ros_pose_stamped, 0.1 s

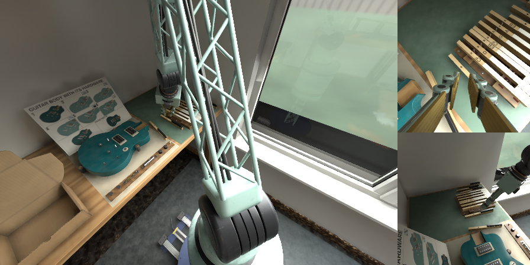R 642 -358 969, 41 -22 -89, -76 -61 -20, 22. Base. Camera 28 146 1577, 42 -56 -72, -80 -60 0
pose: {position: {x: 0.6420, y: -0.3578, z: 0.9686}, orientation: {x: 0.866, y: -0.439, z: 0.237, w: 0.005}}
gripper: {position: 0.0219}
base: {forward: 0.0000, left: 0.0000, turn_left: 0.000}

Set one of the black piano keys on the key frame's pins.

pose: {position: {x: 0.6459, y: -0.3212, z: 0.9666}, orientation: {x: 0.922, y: -0.278, z: 0.268, w: 0.022}}
